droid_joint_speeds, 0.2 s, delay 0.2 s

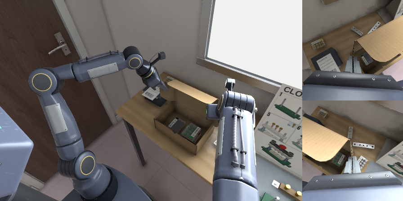R joints 2 16 22 87 -18 56 -13, 532 -130 189, 42 28 -86, 56 -83 0, 2. L joints 25 21 53 87 -32 60 -4, 532 134 190, 42 -29 -86, -56 -83 0, 2. Torso joints 329. Base. Camera 104 -258 745, 44 52 -74, 67 -73 -11

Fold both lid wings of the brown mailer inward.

[-0.59, 0.07, -0.24, 0.08, -0.71, 0.16, 1.64, 1.00, -0.70, 0.01, -0.39, 0.08, -0.61, 0.19, 1.56, 1.00, 0.000, 0.000, 0.000, 0.00]
